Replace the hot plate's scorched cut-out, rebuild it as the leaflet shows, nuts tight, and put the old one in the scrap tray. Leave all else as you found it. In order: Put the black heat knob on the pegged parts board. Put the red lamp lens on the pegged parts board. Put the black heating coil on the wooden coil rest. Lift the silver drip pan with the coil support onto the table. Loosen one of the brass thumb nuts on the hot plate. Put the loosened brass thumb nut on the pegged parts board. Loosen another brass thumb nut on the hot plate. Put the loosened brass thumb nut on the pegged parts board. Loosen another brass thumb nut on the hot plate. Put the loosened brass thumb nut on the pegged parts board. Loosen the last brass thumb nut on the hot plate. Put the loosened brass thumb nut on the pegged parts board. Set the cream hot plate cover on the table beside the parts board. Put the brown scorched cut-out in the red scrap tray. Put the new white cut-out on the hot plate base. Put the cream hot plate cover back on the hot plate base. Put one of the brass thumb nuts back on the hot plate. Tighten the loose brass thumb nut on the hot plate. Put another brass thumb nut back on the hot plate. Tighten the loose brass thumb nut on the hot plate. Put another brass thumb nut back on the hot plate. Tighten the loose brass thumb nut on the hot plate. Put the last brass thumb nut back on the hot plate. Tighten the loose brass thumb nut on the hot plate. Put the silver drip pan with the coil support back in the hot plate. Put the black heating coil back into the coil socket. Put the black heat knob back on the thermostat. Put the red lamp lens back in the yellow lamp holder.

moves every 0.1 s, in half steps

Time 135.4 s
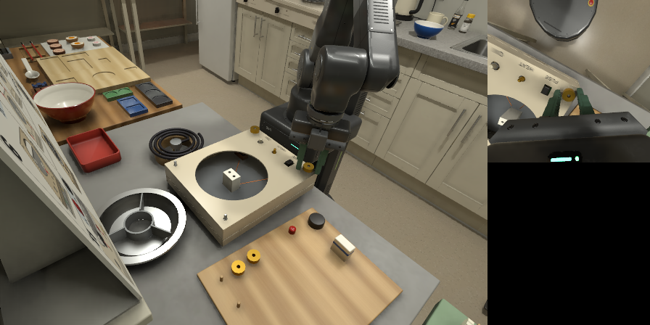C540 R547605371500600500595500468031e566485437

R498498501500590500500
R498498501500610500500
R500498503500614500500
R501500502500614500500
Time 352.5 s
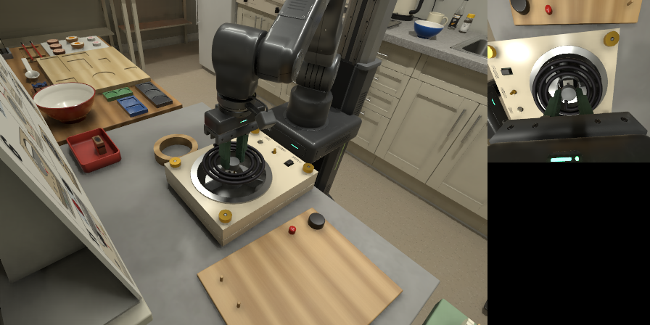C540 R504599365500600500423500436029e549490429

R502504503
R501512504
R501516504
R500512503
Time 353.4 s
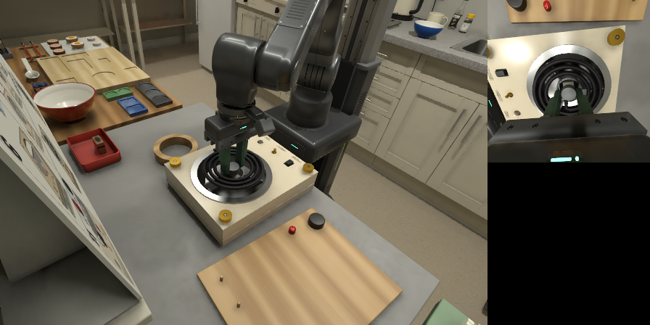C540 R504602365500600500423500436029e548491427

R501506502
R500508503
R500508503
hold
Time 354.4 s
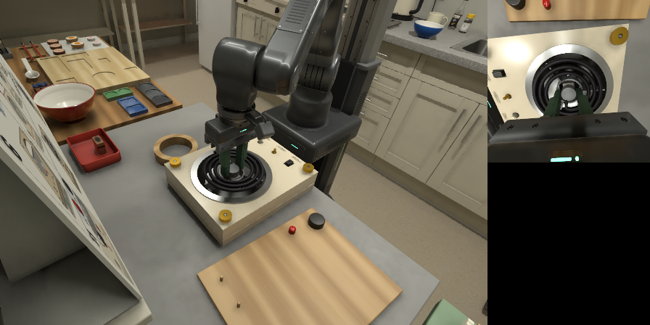C540 R504604365500600500423500436029e548491426

hold
hold
hold
hold
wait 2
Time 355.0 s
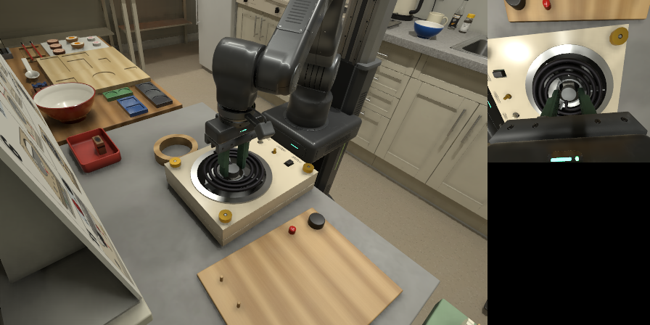C540 R504604365500600500423500436036e548491426

R503472500500502500500
R510448497500510500510
R540454484498540501500
R571478469500572500500
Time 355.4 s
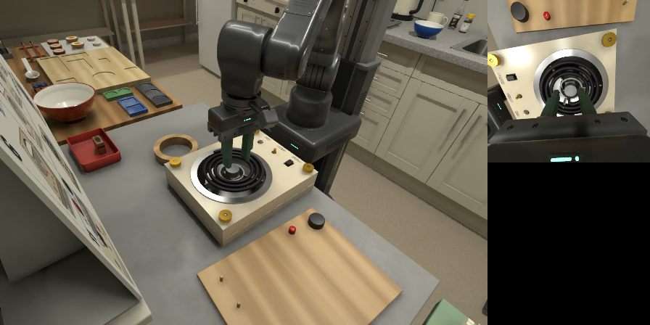C540 R505597364500600500419500442036e551489430

R589494459500590500500
R591498460500594500500
R591498460500596500500
R591498460499596498500
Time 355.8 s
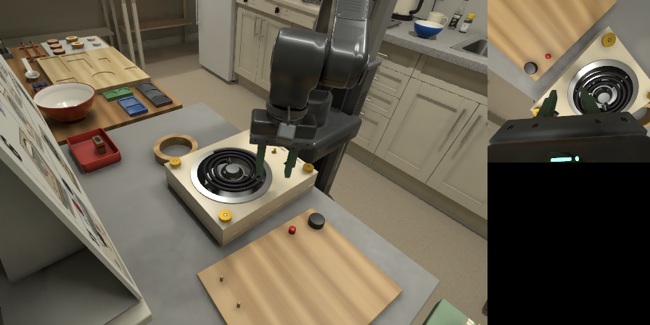C540 R527596354499600500401499513046e559489427

R591500460499596498500
R588506462499592498500
R575526467499580498500
R558548474499562498500
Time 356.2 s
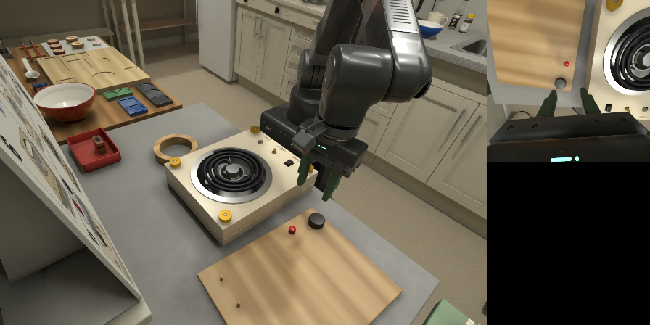C540 R545598346499600500430499571046e565491422

R532566487499536498500
R510572497
R500546503
R500514503
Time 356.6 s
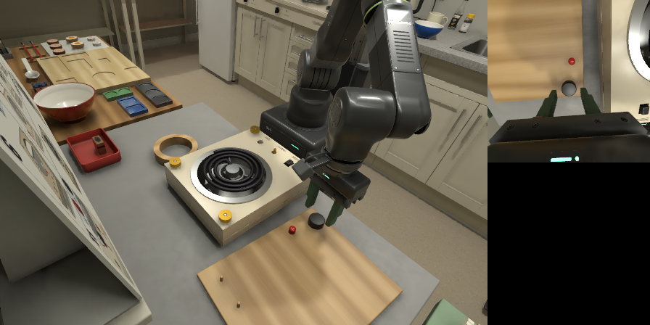C540 R549611344500600500442500582046e567496415

R501498504500500500500
hold
hold
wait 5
R498500501
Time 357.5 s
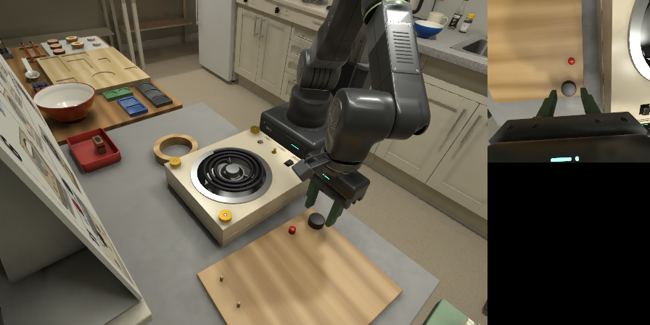C540 R549611344500600500442500582046e567496415

hold
hold
R500498503
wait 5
R500520503
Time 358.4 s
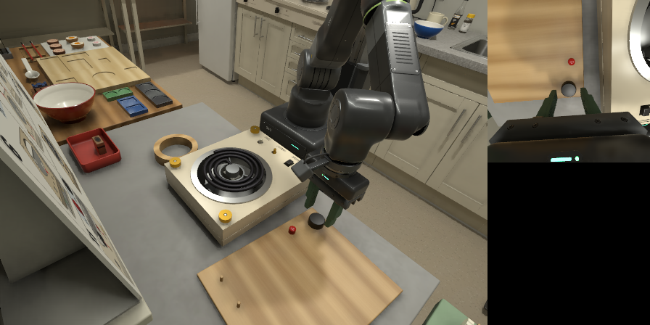C540 R549612344500600500442500582046e567496414

R500540503
R501534502
R500512503
R500500503
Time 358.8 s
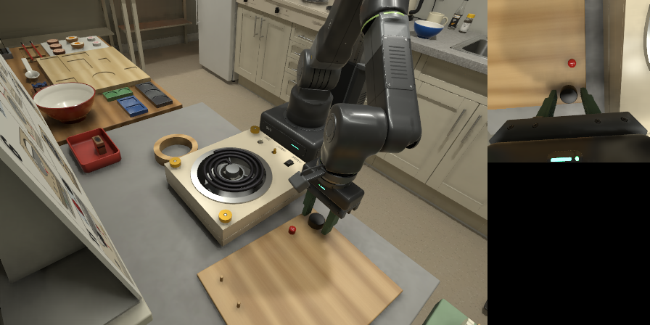C540 R549618344500600500442500582046e567498411

hold
R501500502500500500460
R500498503500500500460
R500498503500500500460
hold
R501498502500500500467
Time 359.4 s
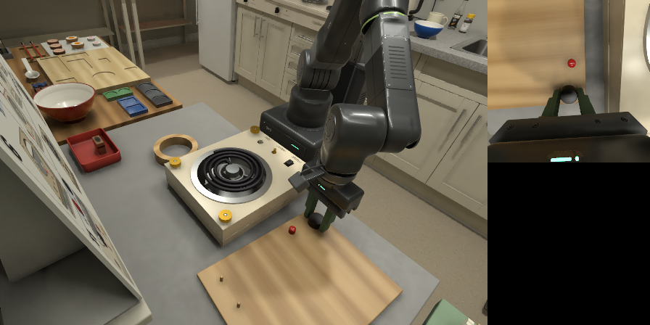C540 R549618344500600500442500582033e567498411

hold
hold
hold
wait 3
R500460503
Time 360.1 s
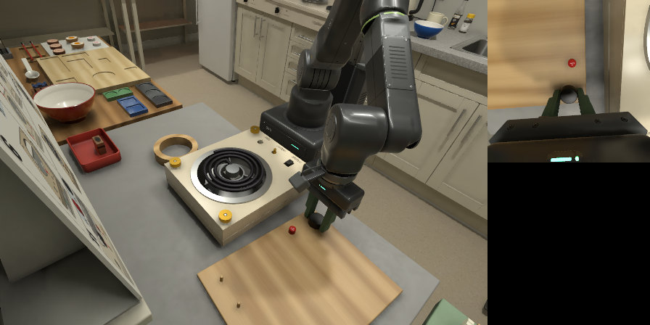C540 R549617344500600501442499582033e567498411

R500422503
R500404503
R499410506
R491416519
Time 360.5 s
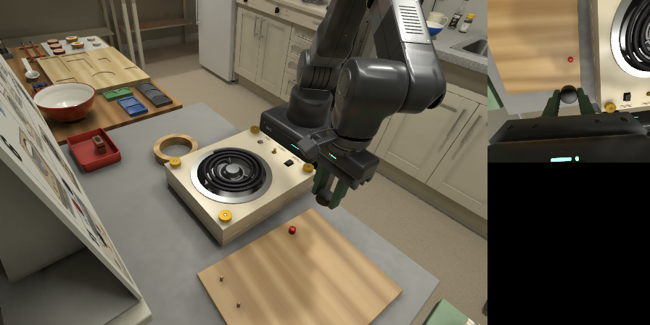C540 R549598344500600500442500581033e567492421

R483424539500498500500
R469450566
R458478589500496500500
R452494598500494500500
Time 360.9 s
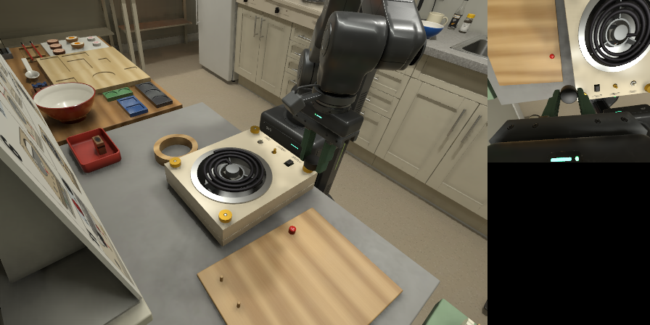C540 R542589359500600500440500580033e565485435

R453498600500494500500
R453498600500496500500
R453502597501496502500
R460516582501496502500
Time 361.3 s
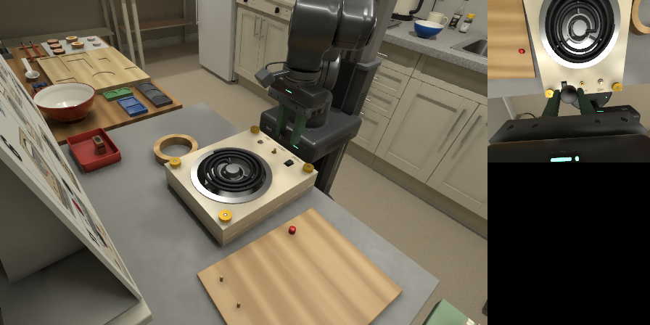C540 R532590380500600499437501578033e563481450

R471528562
R484522533
hold
hold
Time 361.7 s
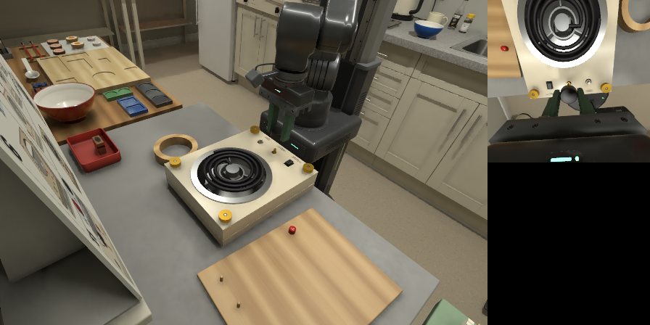C540 R529593386500600500437500577033e563480453

R501498502500498500500
hold
hold
R498500501
hold
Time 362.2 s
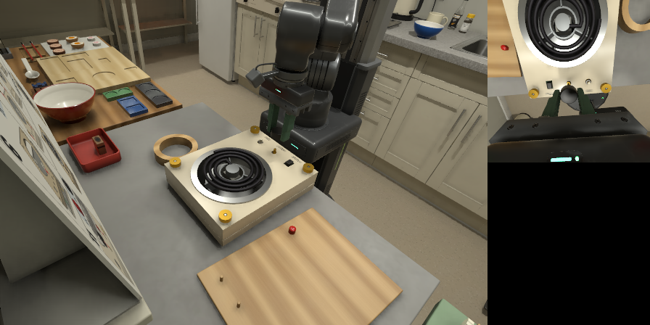C540 R529593386500600500436500577033e563480453

hold
hold
R500516500
R500532500
R500540500
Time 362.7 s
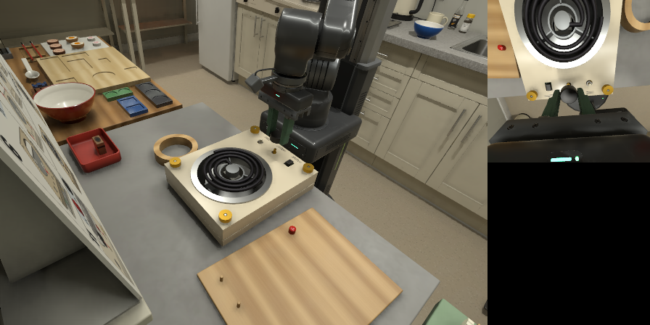C540 R529596386500600500436500577033e562481451

R498536501
R498528501
R498518501
hold
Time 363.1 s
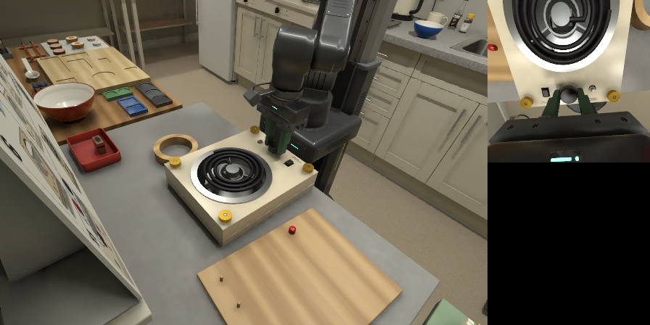C540 R529603386500600500436500577033e561482446

hold
hold
R500502500
R500506500
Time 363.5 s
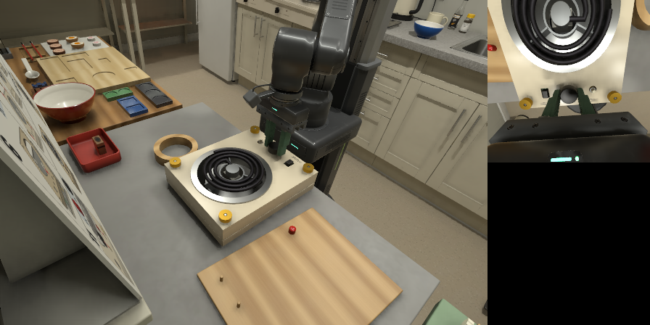C540 R528604386500600500436500577033e561482446

R501508502
R501506502
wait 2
R500504503500500500514
R500504503500500500511
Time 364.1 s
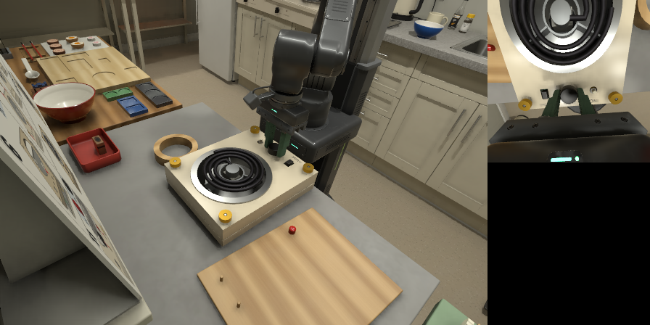C540 R529604386500600500436500577033e561482445

hold
hold
hold
hold
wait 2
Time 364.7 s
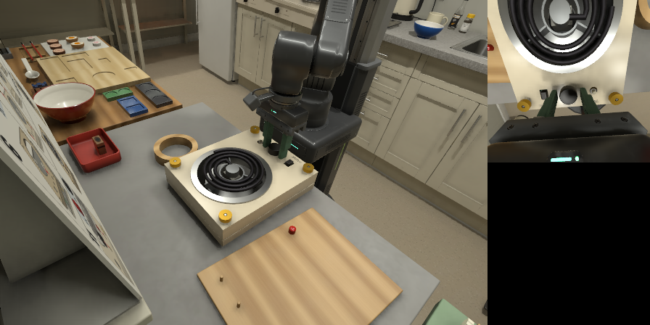C540 R529605386500600500436500577044e561483445

R502474499
R501452492500500500482
R505456462500502500500
R511478429500504500500
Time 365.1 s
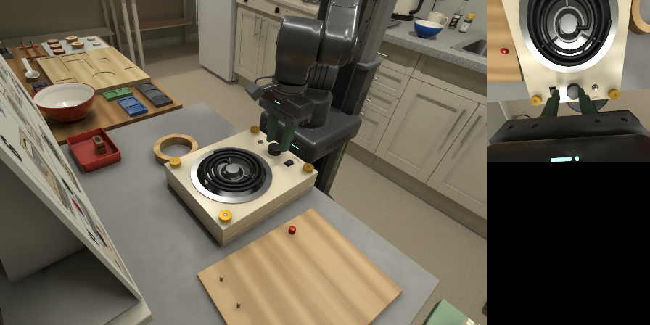C540 R529597380500600500437500578026e562482447

R514492409500504500500
R513498405500504500500
R513500405500504500500
R513500405499504498500
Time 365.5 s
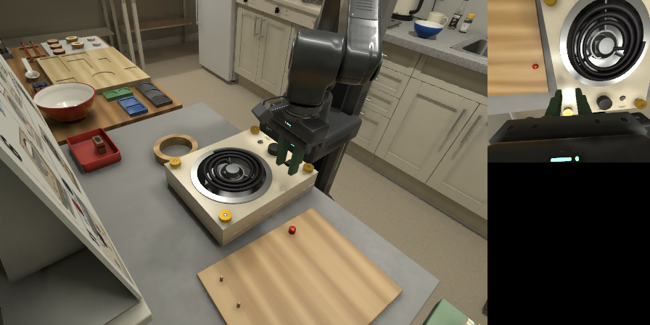C540 R532597359500600501439499580026e561486433

R514500406499504498500
R512504410500504500500
R512520420498504501500
R511540436497504500500
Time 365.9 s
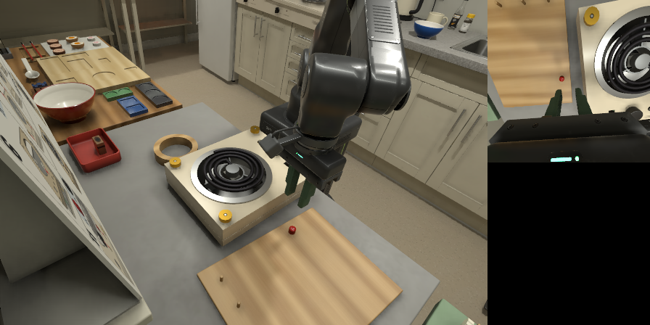C540 R535600341500600501442499581026e561494418

R506560464
R501568487
R498544501
R501514504
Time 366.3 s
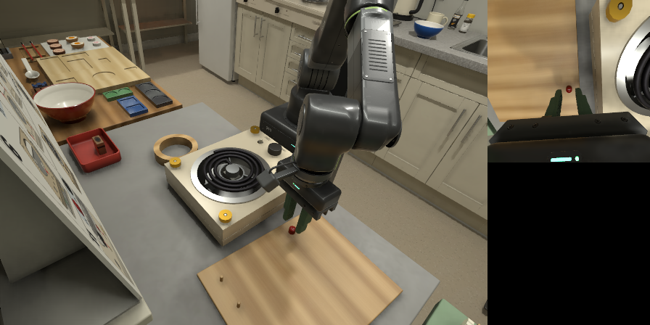C540 R535612337500600500442500582026e560500409

R501498504
hold
hold
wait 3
R500520503
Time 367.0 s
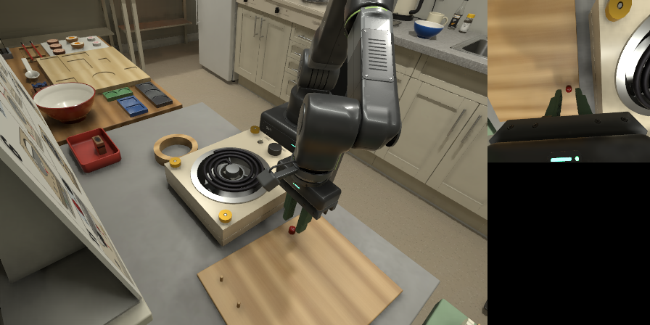C540 R535611337500600500442500582026e560500409

R502540503
R501534502
R500514503
hold
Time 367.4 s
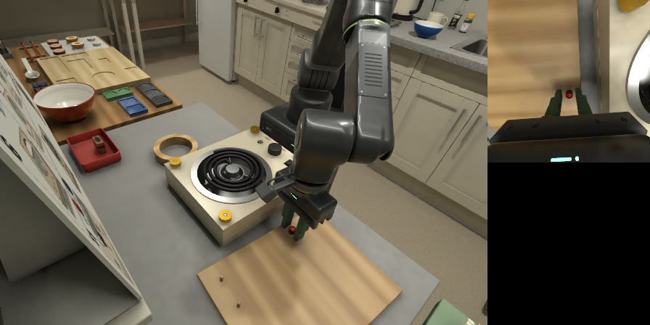C540 R536618337500600500442500582026e560502406

hold
R501498502500500500474
hold
hold
